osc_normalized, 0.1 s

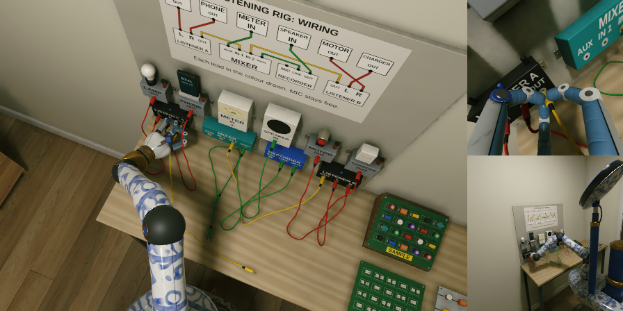R 668 279 112, 91 -24 -34, -41 -40 -82, 6, tips 0 -8 130, 12 4 133, -11 5 133. Base. Camera 199 -93 1282, 35 13 -93, 38 -92 1

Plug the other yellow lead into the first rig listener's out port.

[0.000, 0.000, 0.000, 0.000, 0.000, 0.000, 0.86, 0.000, -0.021, 0.007, 0.031, 0.012, 0.012, -0.031, 0.012, 0.012, 0.000, 0.000, 0.000]
